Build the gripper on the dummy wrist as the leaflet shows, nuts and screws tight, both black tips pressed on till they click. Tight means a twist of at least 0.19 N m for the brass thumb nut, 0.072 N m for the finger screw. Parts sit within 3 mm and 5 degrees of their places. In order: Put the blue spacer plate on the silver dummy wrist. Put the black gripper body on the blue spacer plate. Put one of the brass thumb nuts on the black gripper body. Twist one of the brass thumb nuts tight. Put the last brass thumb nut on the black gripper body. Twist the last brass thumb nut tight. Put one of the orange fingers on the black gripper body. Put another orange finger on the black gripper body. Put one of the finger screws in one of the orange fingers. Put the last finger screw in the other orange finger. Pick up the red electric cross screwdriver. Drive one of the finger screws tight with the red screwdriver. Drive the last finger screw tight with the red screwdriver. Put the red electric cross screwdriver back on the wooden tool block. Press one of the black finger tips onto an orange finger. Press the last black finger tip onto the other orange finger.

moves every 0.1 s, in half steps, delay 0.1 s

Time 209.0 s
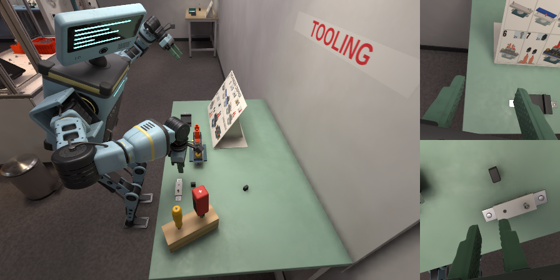C541 R473663385500600500499500400022e416598334 L459604560564577494491500400058e383605613

R486520469500464500500
R486518469500464500500
R488518470500462500500
R488518470500464500500
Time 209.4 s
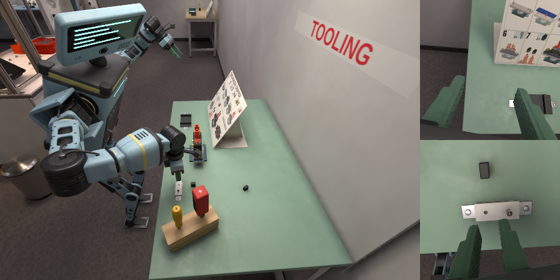C541 R471667379500600500523500403022e412600331 L459604560564577494491500400058e383605613

R489516472500466500500
R491512476500472500500
R492508483500478500500
R496506490500486500500
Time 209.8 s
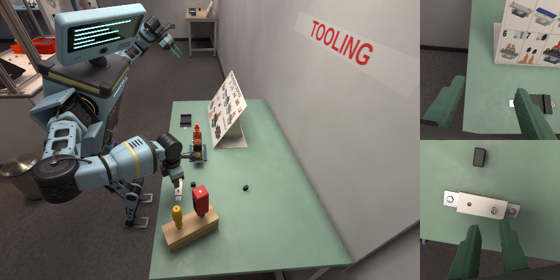C541 R468670373500600500547500412022e407603329 L459603560564577494491500400058e383605613

R499504496
R499502499500498500500
hold
hold
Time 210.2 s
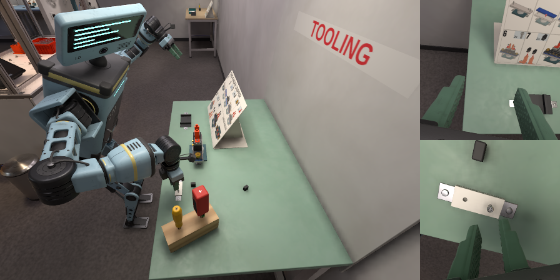C541 R468671371500600500553500415022e406604328 L459604560564577494491500400058e383605613

R508522503499500501500
R515544505
R511550503e524502510
R506540500
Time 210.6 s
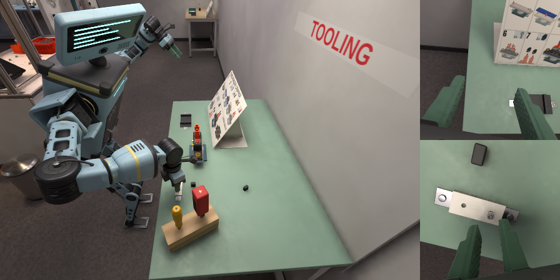C541 R469677372499600500553500415022e410604330 L459604560564577494491500400058e383605613

R503520500
R500506500
hold
R500500500500500500478
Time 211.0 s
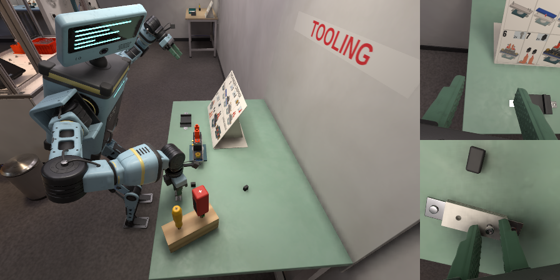C541 R470681372500600500553500415022e410604330 L459603560564577494491500400058e383605612

hold
hold
hold
hold
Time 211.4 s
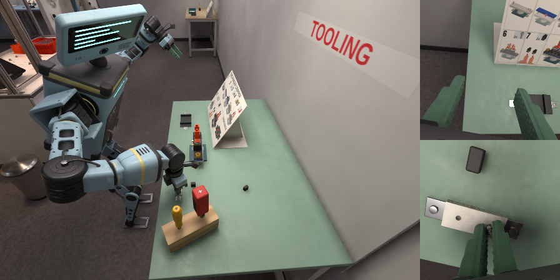C541 R470681372500600500553500415008e410604330 L459604560564577494491500400058e383605612

hold
R499478504
R498456510500496500500
R498442532500484500500
R496440557500474500500
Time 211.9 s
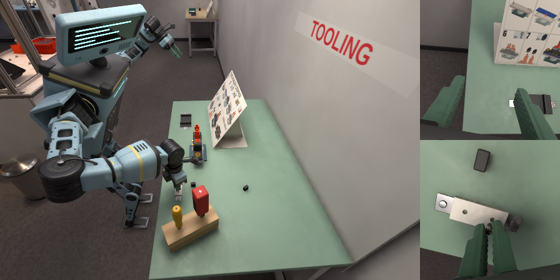C541 R470675374500600500556500417008e410603330 L459603560564577494491500400058e383605612

R499438571500470500500
R499438576500468500500
R500440581500466500500e545464532
R500446583501466501500e549462539
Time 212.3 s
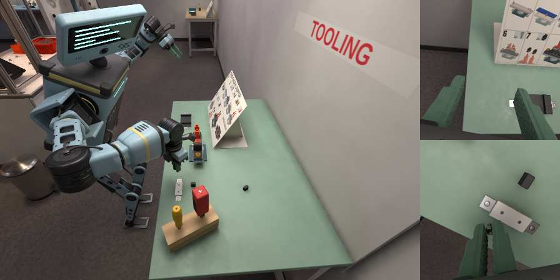C541 R469661389500600499574499432008e416598334 L459604560564577494491500400058e383605612

R504450585501468501500e550464543
R507452585500468500500e553466552
R511450586500466500500e551464556
R513452588501466501500
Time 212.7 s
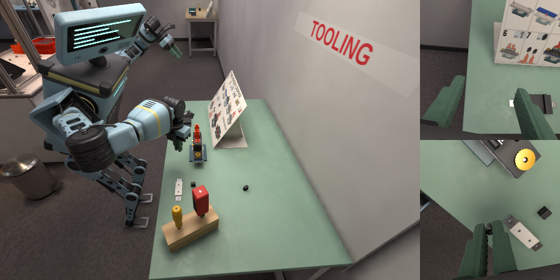C541 R470650408500600499588499453008e427590343 L459604560564577494491500400058e383605613

R517456589501468501500
R522462587500468500500
R531468584500466500500
R540474581501466499500
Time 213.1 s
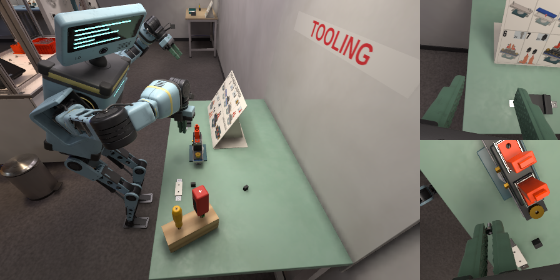C541 R474640427500600499597500477008e438584358 L459603560564577494491500400058e383605612

R551486567501470499500e537494570
R557496551500474500500e530498563
R550502532500480500500
R539506518501486499500
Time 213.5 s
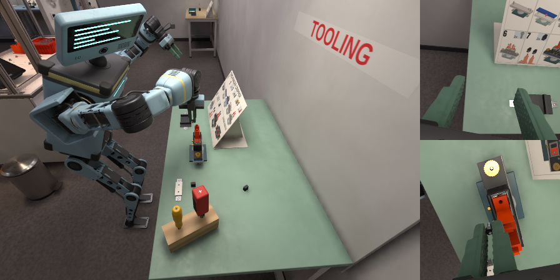C541 R485638441500600499600500499008e446583374 L459604560564577494491500400058e383605612

R524504508
hold
hold
hold
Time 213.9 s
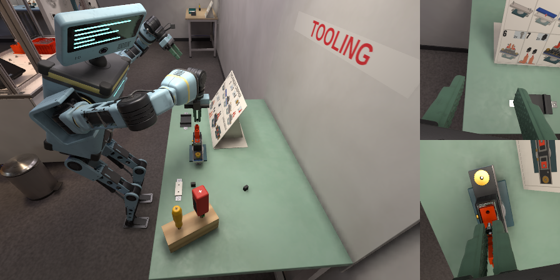C541 R490638442500600500600500503008e448584378 L459604560564577494491500400058e383605613

R497526497
R496552499
R496554499
R497538497
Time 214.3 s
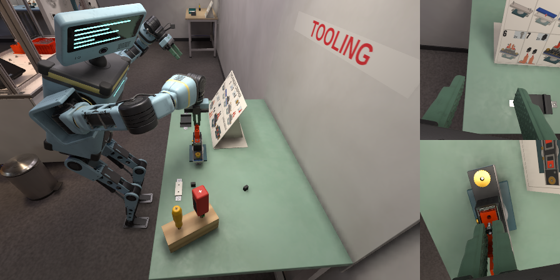C541 R489645442500600500600500503008e449587378 L459604560564577494491500400058e383605613

R499522499
R499512499
R500504500
hold
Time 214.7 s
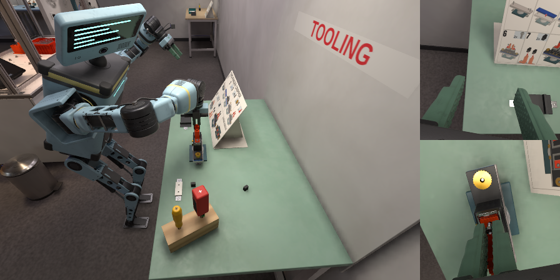C541 R489650442500600500600500503008e449589377 L459604560564577494491500400058e383605613

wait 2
R500500500503500500500
R501502499
R500504497
R500504497
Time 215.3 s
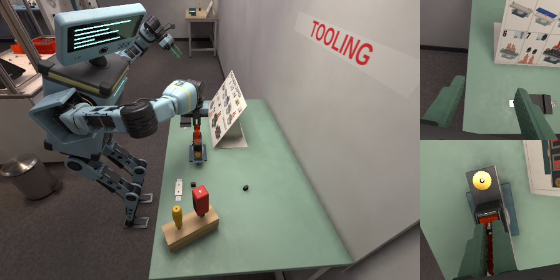C541 R489650442500600501600500503008e449590376 L459604560564577494491500400058e383605613

R499504499500498500500
R499504499
R499504499
R500506500
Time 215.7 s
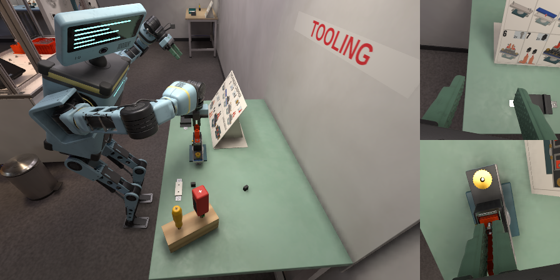C541 R489651441500600501600500504008e449590376 L459604560564577494491500400058e383605613

R501508501
R501510501
R500510500
R500510500
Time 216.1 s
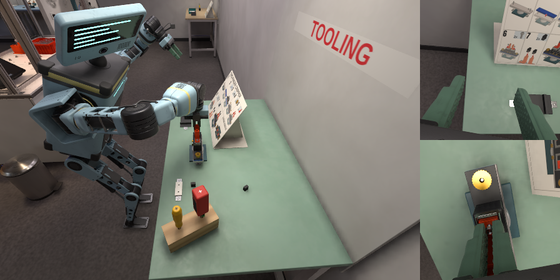C541 R489652441500600501600500504008e449591376 L459604560564577494491500400058e383605613

R500510500
R500500500
hold
hold
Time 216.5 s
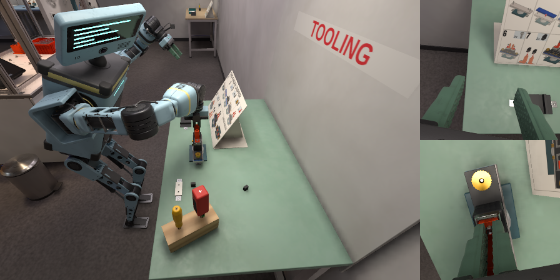C541 R489653441500600501600500504008e449591376 L459604560564577494491500400058e383605613

hold
hold
hold
R500500500500500500510
R500500500500500500506
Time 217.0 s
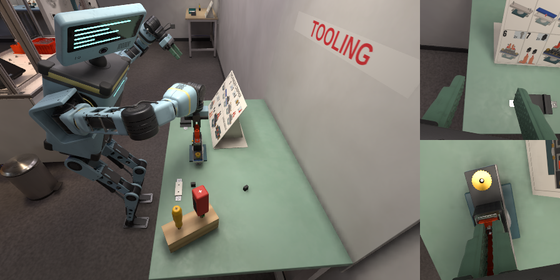C541 R489653441500600501600500504008e449591376 L459604560564577494491500400058e383605613

hold
hold
R500492500
R500468500500502500500
R504442499500508500500
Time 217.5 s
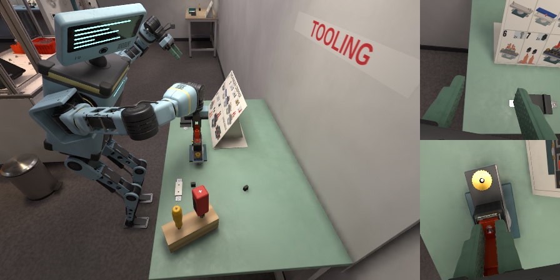C541 R489652441500600501600500504014e449591376 L459604560564577494491500400058e383605613

R509420492500518500500
R513412476500528500540
R515422447500532500540
R513440421500534500540e470470457
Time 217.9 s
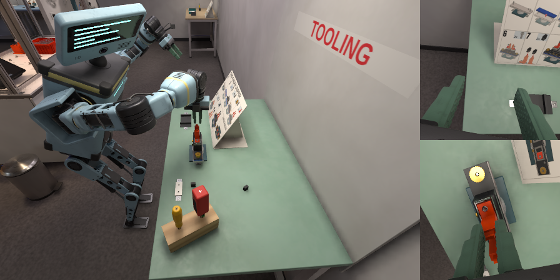C541 R490636439500600501600500491014e447584375 L459604560564577494491500400058e383605613

R509454405500532500535
R508464401497530500500
R506474400499528501500
R506478397500528500500
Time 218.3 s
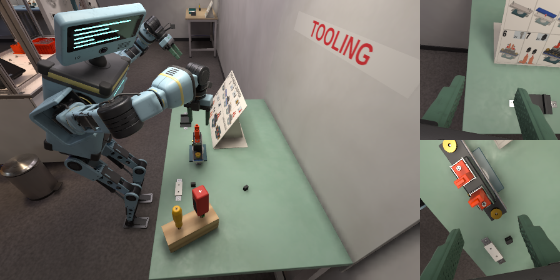C541 R493625420501600501595500467064e440580364 L459604560564577494491500400058e383605613

R505484395500526500500
R505488395497526500500
R505490395497526500500e464502460
R502492395499526501500e464502463
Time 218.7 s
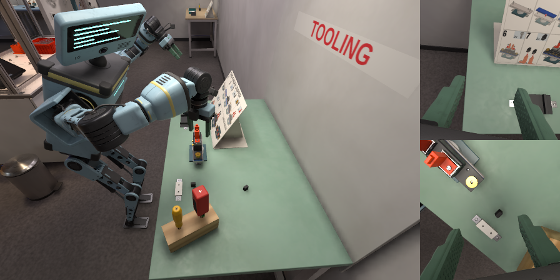C541 R494622397501600501586500449064e433582353 L459604560564577494491500400058e382605613

R501496394500524500500
R501498394500524500500
R501502394499526501500
R502504395497526500500
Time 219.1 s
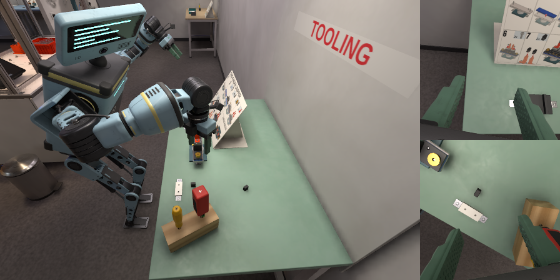C541 R494621371500600501573500431064e424584343 L459603560564577494491500400058e383605613

R499506395497524500500
R498508397500524500500e481506483
R498512405500524500500
R497514416499522499500
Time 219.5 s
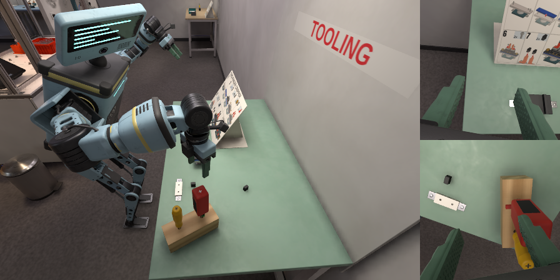C541 R494622350500600501560501420064e421586340 L459603560564577494491500400058e383605613

R496514435499518501500
R497508456499512501500
R499504479499506499500
hold
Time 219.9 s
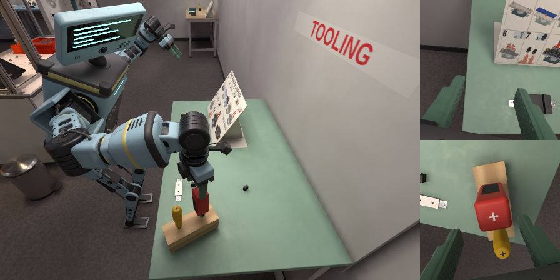C541 R493625335500600500548500412064e419588338 L459604560564577494491500400058e382605613

hold
hold
hold
R511516506499504501500
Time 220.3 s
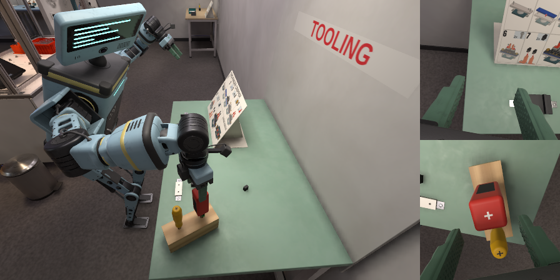C541 R493625335501600500548500412064e419588338 L459604560564577494491500400058e382605613

R518536510500506503500
R513556507
R504568501
R499564499
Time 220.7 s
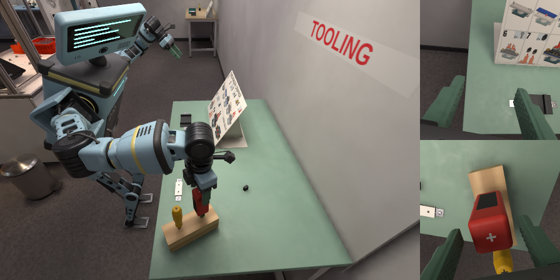C541 R496634336499600500546500411064e421590339 L459604560564577494491500400058e382605613

R499554499
R500544500
R501536501
R500520500
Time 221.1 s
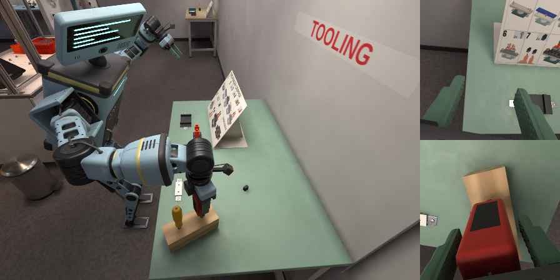C541 R496645336499600500546500411064e420595337 L459604560564577494491500400058e382605613

hold
hold
hold
R500500500500500500460
R500500500500500500460
